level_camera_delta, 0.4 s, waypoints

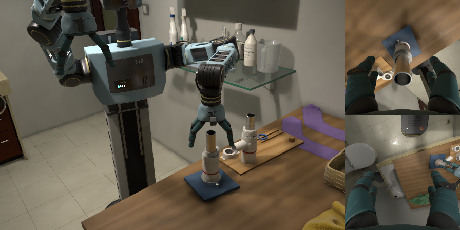R -239 213 774, 0 100 0, 93 0 36, 112, tips 19 -66 131, 19 66 131, -19 66 131, -19 -66 131. L 96 502 843, 0 100 3, -100 0 4, 111, tips 19 63 131, 19 -63 131, -19 -63 131, -19 63 131. Base. Camera 680, -2 43 90, 100 6 0

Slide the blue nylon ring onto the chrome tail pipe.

R500500500 L504453573499502500461t500480498i500521498m500519500r500481500
